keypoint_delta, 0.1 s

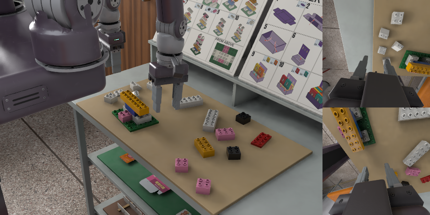R 9 537 948, -6 100 -7, 91 9 41, 48. L -166 533 1209, 0 100 0, 50 0 -86, 48. Base. Camera 639, 0 50 87, 100 1 0

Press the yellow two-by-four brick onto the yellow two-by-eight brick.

R543511465495498500497500494 L500500500 B500500500
